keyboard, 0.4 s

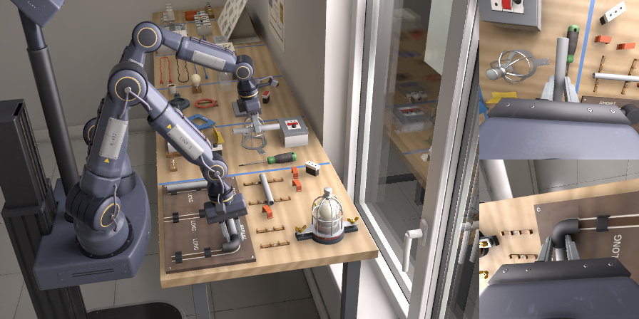R -70 990 1211, 19 97 -13, -98 17 -13, 25. L 8 891 1673, 15 99 2, 15 0 -99, 18. Base. Camera 1023, -3 52 85, 100 6 0

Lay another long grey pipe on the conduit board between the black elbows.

R> r1 s1 z13 L> w1 x18
